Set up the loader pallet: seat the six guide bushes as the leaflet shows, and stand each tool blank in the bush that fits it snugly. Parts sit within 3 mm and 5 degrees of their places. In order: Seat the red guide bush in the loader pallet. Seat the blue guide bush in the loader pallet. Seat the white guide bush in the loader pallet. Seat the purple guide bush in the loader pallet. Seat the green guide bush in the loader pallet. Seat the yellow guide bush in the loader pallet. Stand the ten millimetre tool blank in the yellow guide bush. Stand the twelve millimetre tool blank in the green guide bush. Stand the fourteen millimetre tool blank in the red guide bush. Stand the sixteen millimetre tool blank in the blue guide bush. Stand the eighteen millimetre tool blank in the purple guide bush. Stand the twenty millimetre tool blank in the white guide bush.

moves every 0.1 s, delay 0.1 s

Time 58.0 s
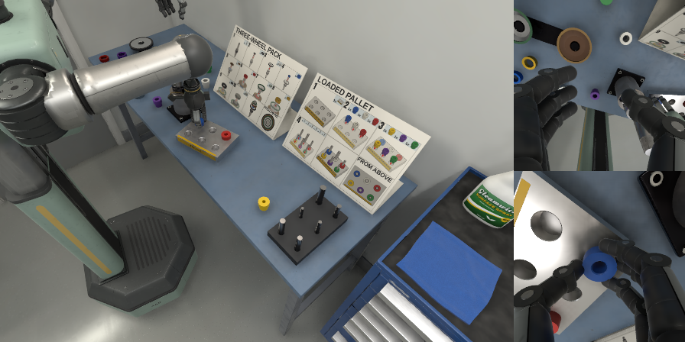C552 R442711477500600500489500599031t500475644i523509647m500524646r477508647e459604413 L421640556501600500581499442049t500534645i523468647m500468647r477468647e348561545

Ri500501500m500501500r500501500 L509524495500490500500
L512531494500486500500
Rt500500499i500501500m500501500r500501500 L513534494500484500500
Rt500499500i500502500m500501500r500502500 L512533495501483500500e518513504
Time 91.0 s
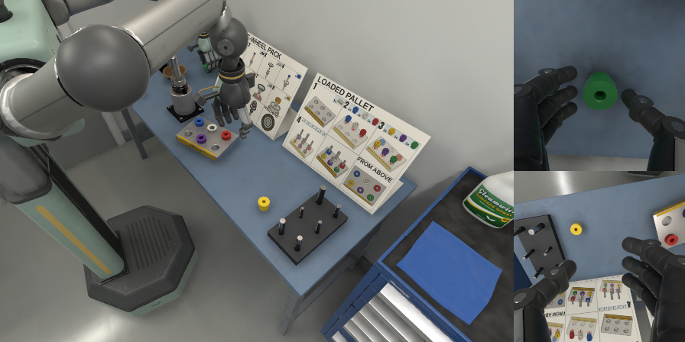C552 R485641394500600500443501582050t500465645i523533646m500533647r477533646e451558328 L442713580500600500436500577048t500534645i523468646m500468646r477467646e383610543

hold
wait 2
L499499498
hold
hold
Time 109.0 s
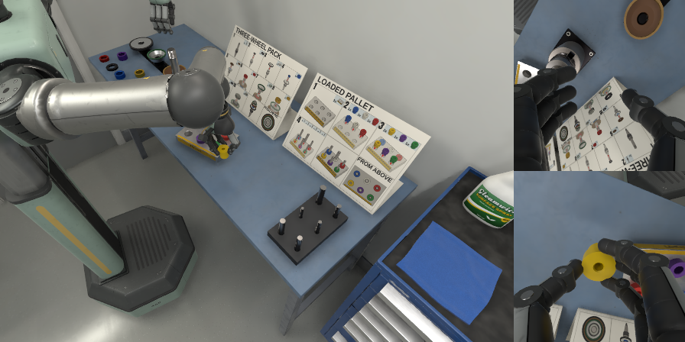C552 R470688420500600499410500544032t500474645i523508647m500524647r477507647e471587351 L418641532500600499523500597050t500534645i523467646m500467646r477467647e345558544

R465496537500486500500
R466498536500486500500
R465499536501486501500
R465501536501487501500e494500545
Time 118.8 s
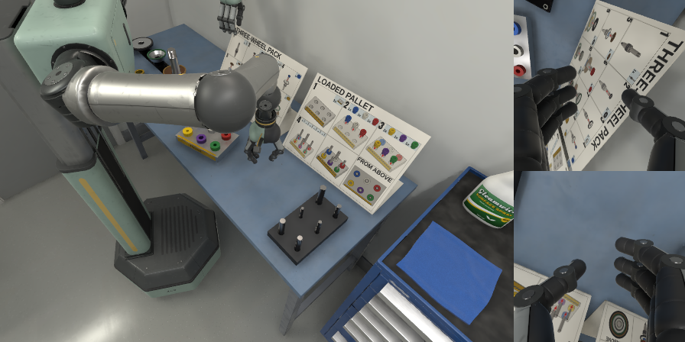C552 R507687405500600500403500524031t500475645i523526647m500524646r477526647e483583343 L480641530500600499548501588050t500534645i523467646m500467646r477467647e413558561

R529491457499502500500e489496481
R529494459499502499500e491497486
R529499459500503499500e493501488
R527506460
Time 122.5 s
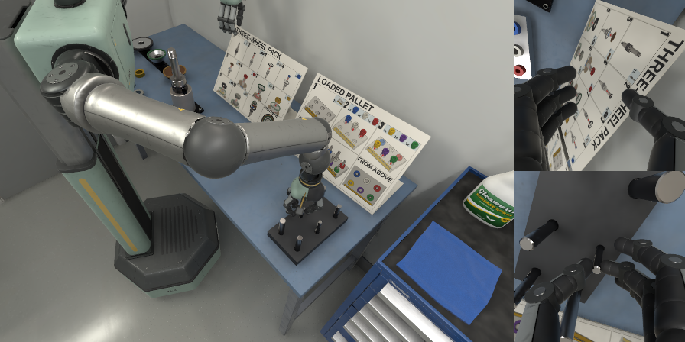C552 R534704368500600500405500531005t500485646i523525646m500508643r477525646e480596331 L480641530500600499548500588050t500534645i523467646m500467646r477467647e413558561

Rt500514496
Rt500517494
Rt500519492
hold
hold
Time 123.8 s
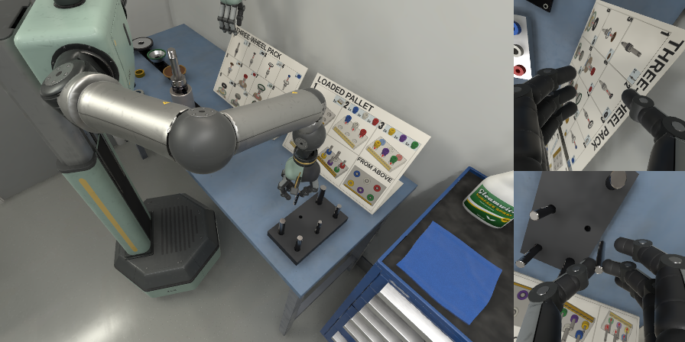C552 R528686374501600500404501529004t500488646i523525646m500510643r477525646e476588328 L480641530500600499548501588050t500534645i523467646m500467646r477467647e413558561

R463484533500497500500
R462488535500497500500
R462491535500497501500
R460493535500497501500
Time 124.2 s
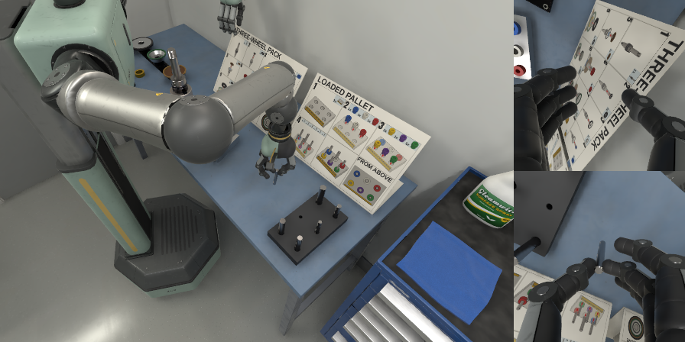C552 R512680389501600500403501525004t500488646i523525646m500510643r477525646e475583329 L480641530500600499548500588050t500534645i523467646m500467646r477467647e413558561

R461495534500497501500e509493517
R461495535501496501500e510492521
R461495535500496500500
R461496535500496500500
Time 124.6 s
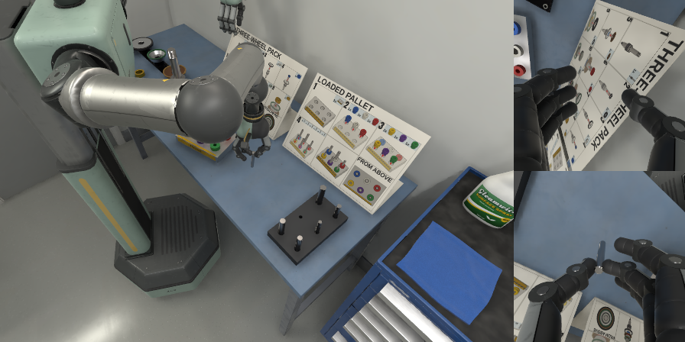C552 R495677405500600500402500520004t500488646i523525646m500510643r477525646e479580336 L480641530500600499548500588050t500534645i523467646m500467646r477467647e413558561

R461497535501496501500
R461497535501497501500
R462497534500497500500e511493542
R461497535500496500500e510493545
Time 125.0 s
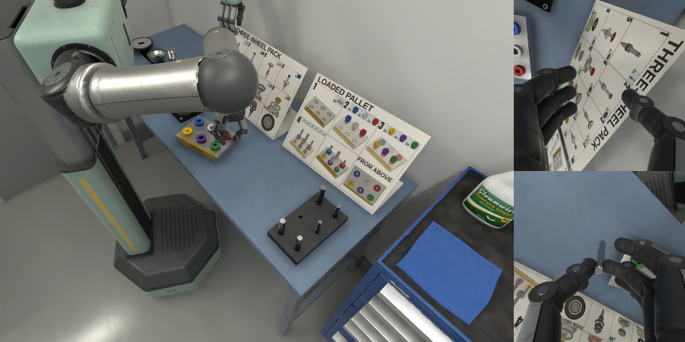C552 R478676421500600500401500514004t500488646i523525646m500510643r477525646e485578351 L480642530500600499548500588050t500534645i523467646m500467646r477467647e413558561

R460497535500496501500e508497547
R460498535500497501500e505497550
R461499535501497500500
R461500535501497500500
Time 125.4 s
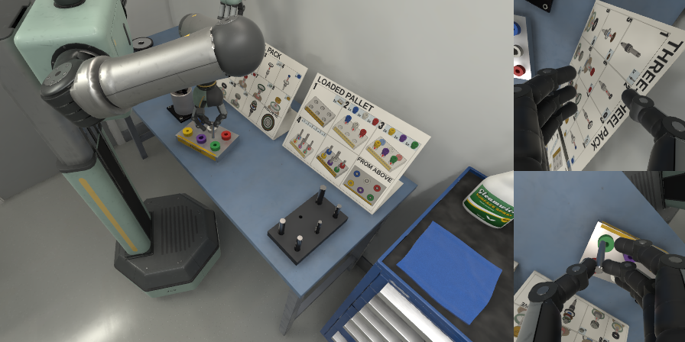C552 R461676437500600500400500509004t500488646i523525646m500510643r477525646e488576372 L480642530500600499548501588050t500534645i523467646m500467646r477467647e413558561

R461503534500497500500
R462506533500497501500
R464512532501497501500
R465517530501497500500
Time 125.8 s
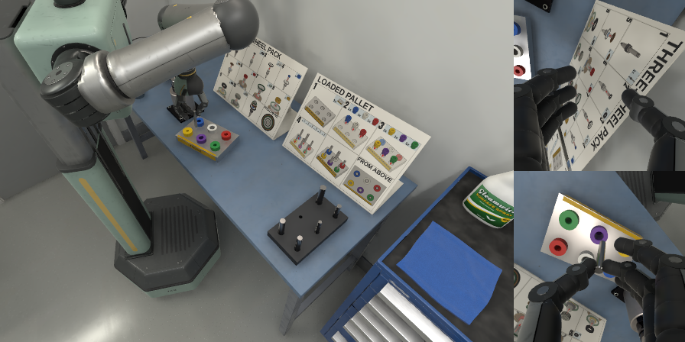C552 R444678453500600500400500504004t500488646i523525646m500510643r477525646e487577397 L480642531500600499548501588050t500534645i523467646m500467646r477467647e413558561

R472522523501498500500e487515541
R481525516501498500500
R490521508
R496515502
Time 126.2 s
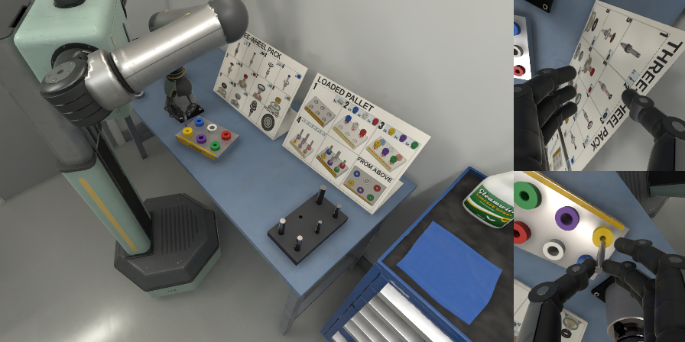C552 R433688463500600500400500501003t500488646i523525646m500510643r477525646e481584416 L480642531500600499548501588050t500534645i523467646m500467646r477467647e413558561

R498508499
R499502498
hold
hold
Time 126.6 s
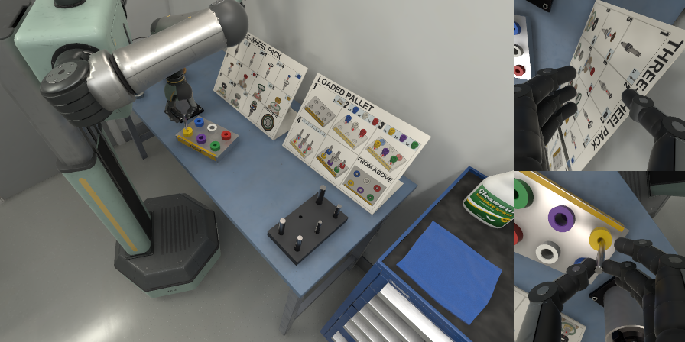C552 R433692463500600500400500501003t500488646i523525646m500510643r477525646e481587419 L480642530500600499548501588050t500534645i523467646m500467646r477467647e413558561

R497499499500500495500
R496500499499500491500
R496500499499500493500
R498499499500500497500
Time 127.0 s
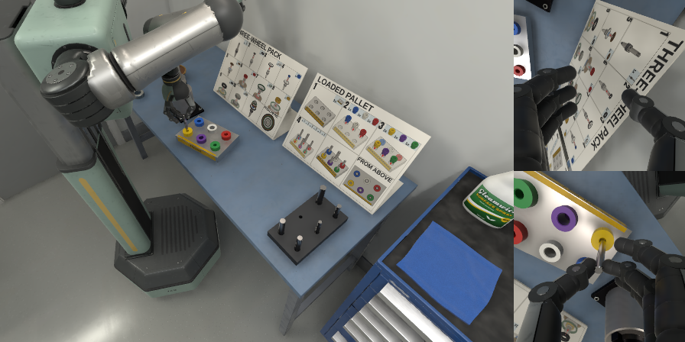C552 R432692463508600499400508501003t500488646i523525646m500510643r477525646e478586423 L480642530500600499548501588050t500534645i523467646m500467646r477467647e413558561

hold
hold
hold
hold
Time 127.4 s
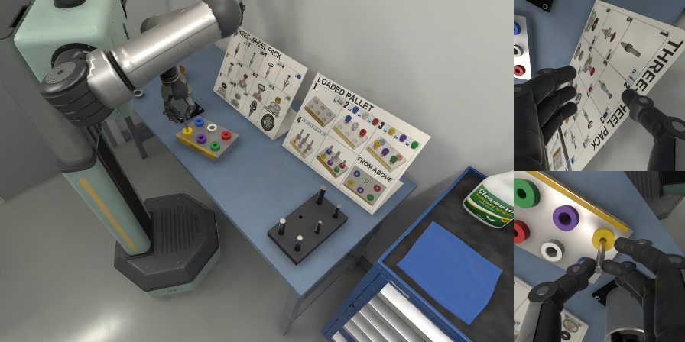C552 R432692463509600500400509501003t500488646i523525646m500510643r477525646e477586425 L480642530500600499548501588050t500534645i523467646m500467646r477467647e414558561

hold
R499500499
R499500498
hold
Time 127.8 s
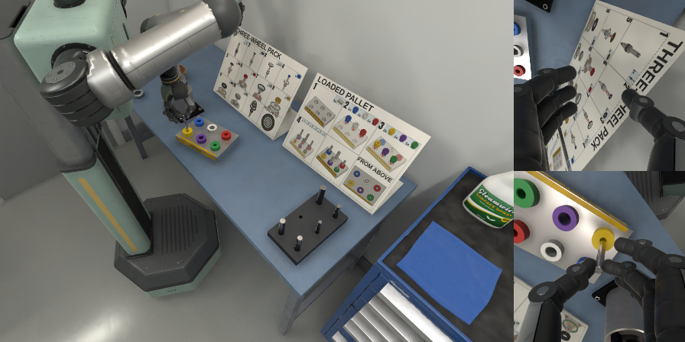C552 R432692463509600499400509501003t500488646i523525646m500510643r477525646e477586425 L480642531500600499548501588050t500534645i523467646m500467646r477467647e413558561

hold
hold
R499500499
R499503499
R499505499
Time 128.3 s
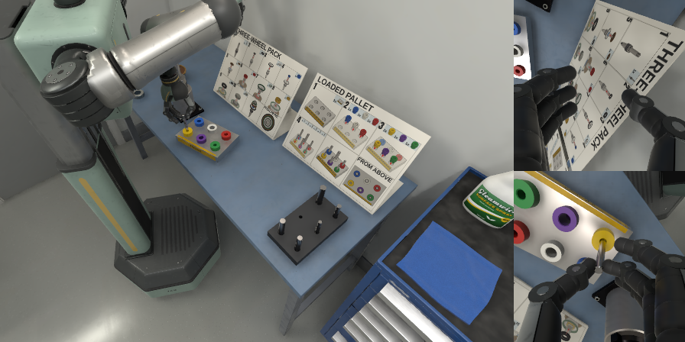C552 R432692463509600499400509501003t500488646i523525646m500510643r477525646e477586425 L480642530500600499548501588050t500534645i523467646m500467646r477467647e413558561

R499505499
R500505499
R500505499
R499505499
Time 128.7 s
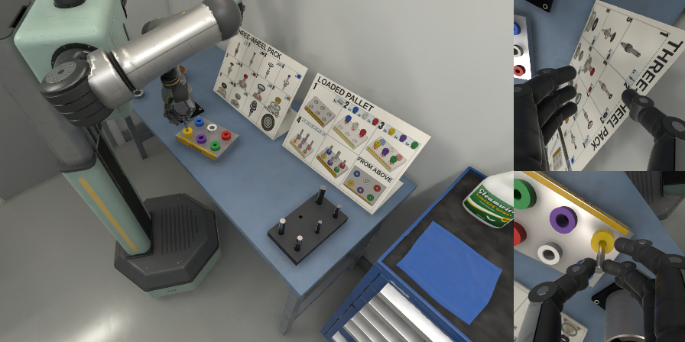C552 R432694463509600499400509501003t500488646i523525646m500510643r477525646e477588426 L480642530500600499548501588050t500534645i523467646m500467646r477467647e413558561

R499504499
R499504499
R499505499
R499505499
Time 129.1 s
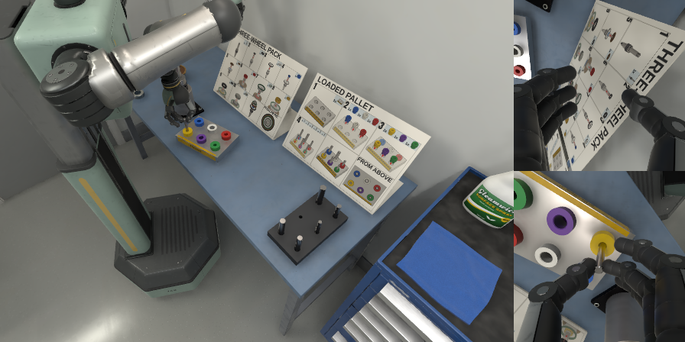C552 R432697463509600499400509501003t500488646i523525646m500510643r477525646e477589426 L480642530500600499548501588050t500534645i523467646m500467646r477467647e413558561

R499505499
R499505499
R499505499
R499505499
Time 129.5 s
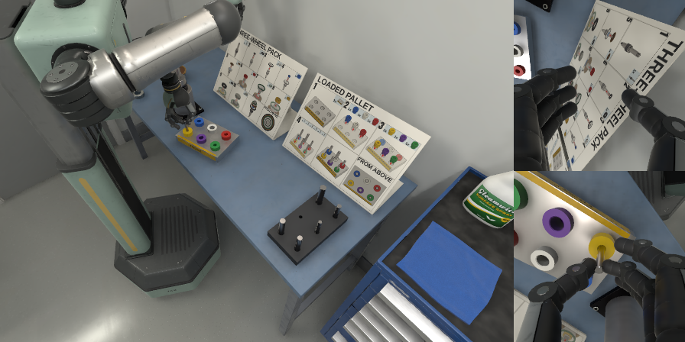C552 R432699463509600499400509501004t500488646i523525646m500510643r477525646e476591427 L480642530500600499548501588050t500534645i523467646m500467646r477467647e413558561

R499505499
R499504499
R499504499
R499504499
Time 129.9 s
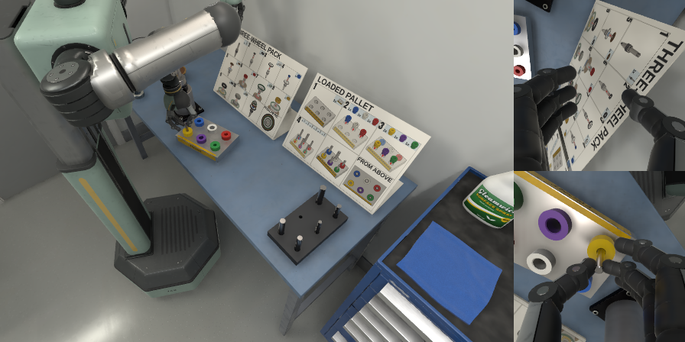C552 R432702463509600499400509501004t500488646i523525646m500510643r477525646e476593428 L480642530500600499548501588050t500534645i523467646m500467646r477467647e413558561

hold
R499501498
hold
hold
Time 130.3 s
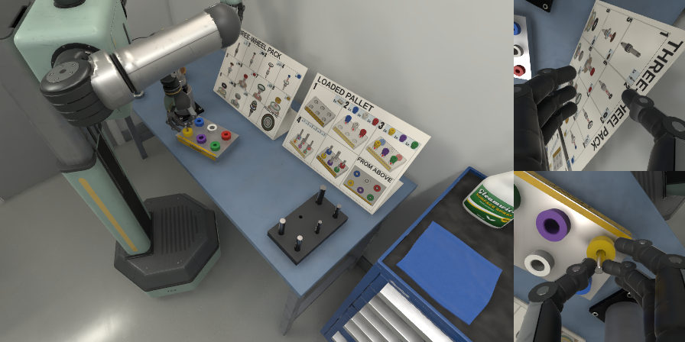C552 R432703463509600499400509501003t500489646i523525646m500510643r477525646e476594428 L480642530500600499548501588050t500534645i523467646m500467646r477467647e413558561

Rt500487500m500505499
Rt500486498m500508498
Rt500489496
Rt500486498m500511501
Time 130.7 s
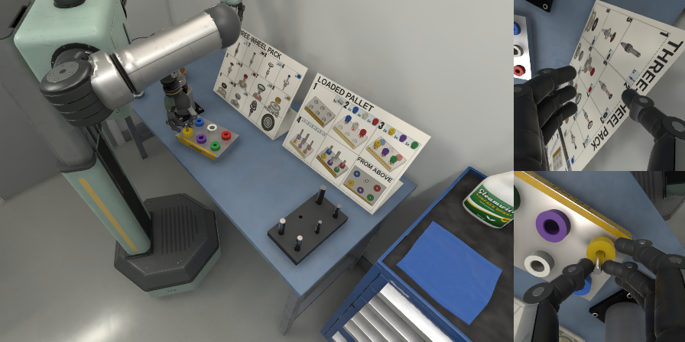C552 R432703463509600499400509501013t500482645i523525646m500512641r477525646e476594428 L480642530500600499548501588050t500534645i523467646m500467646r477467647e413558561

R499499499t500494500m500509503
Rt500499502m500504504
hold
Rt500503501m500500503
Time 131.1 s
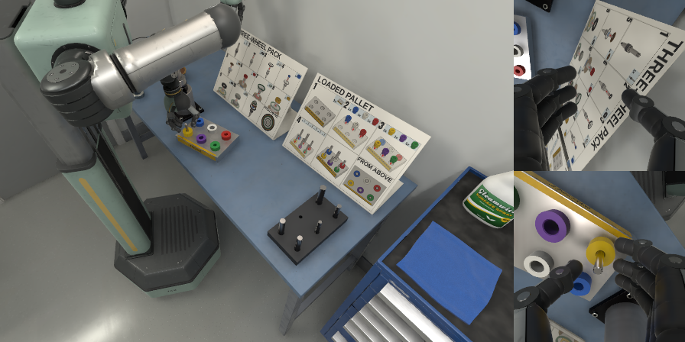C552 R432703463509600499400509501032t500473644i523525646m500523644r477525646e476594428 L480642530500600499548501588050t500534645i523467646m500467646r477467647e413558561

hold
Rm500500501
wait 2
R500491499
R500482499
R503473496500502501500
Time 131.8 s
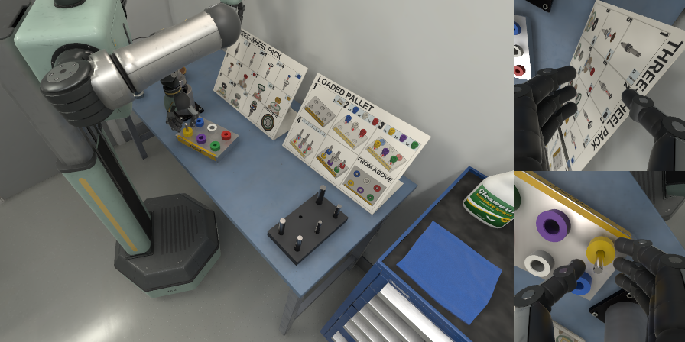C552 R432702463509600499400509501030t500475645i523525646m500523646r477525646e477593427 L480642530500600499548501588050t500534645i523467646m500467646r477467647e413558561

R507467491500505501500
R517467482501507500500e513474469
R526471473501508500500e514467458
R532477467501509501500e512467450
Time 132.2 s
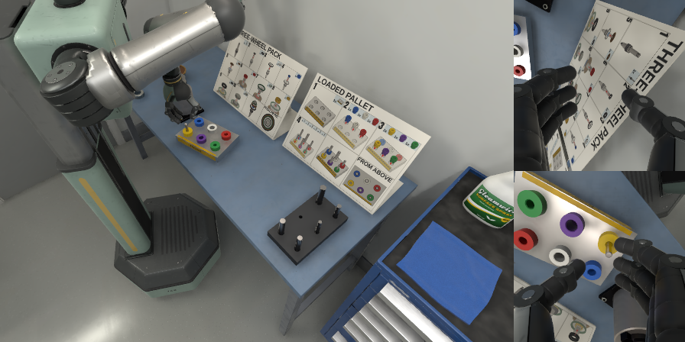C552 R436689459508600500401508507030t500475645i523525646m500523646r477525646e480583418 L480642531500600499548501588050t500534645i523467646m500467646r477467647e414558561

R536483464500511501500e513476444
R538489462500512501500
R537493463501512501500
R538495462501513501500
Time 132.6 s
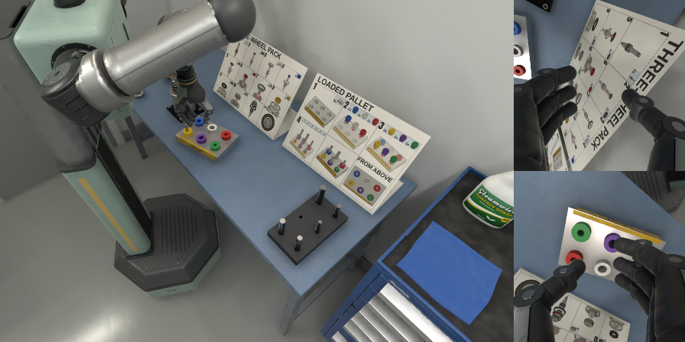C552 R452681444507600500403507523030t500475645i523525646m500523646r477525646e486573394 L480642530500600499548501588050t500534645i523467646m500467646r477467647e413558561

R538496462500513500500
R538496462500513500500e497501443
R538497462500514500500e493501445
R539498461501515500500e489503448
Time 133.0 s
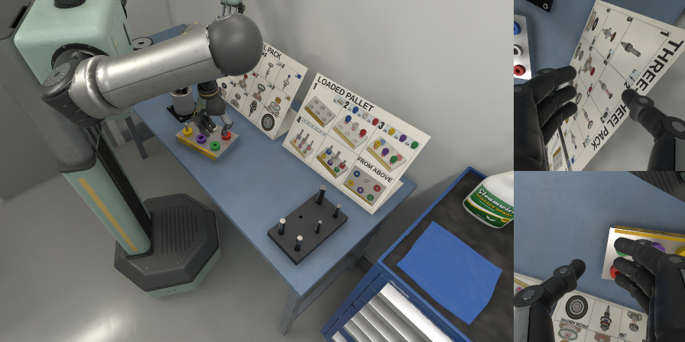C552 R469679427505600500409505542030t500475645i523525646m500523646r477525646e487573366 L480642530500600499548501588050t500534645i523467646m500467646r477467647e413558561

R538498462501514500500
R539497462500514500500
R537498463500515500500
R538497463501515500500
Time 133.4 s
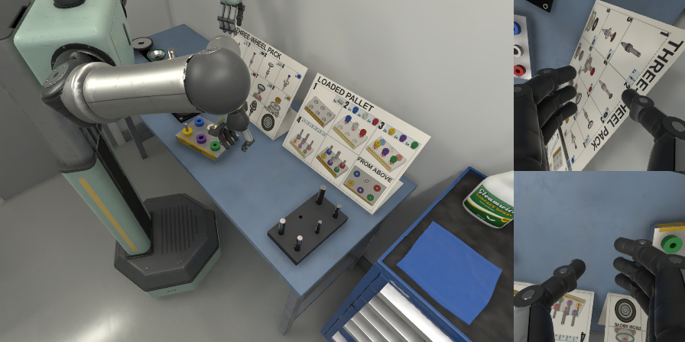C552 R486678410504600500421504561030t500475645i523525646m500523646r477525646e481575344 L480641530500600499548501588050t500534645i523467646m500467646r477467647e413558561

R539497462500515500500e486504471
R538497463500514500500e489503481
R538498463500514500500e491505484
R539498462500514500500e493506487
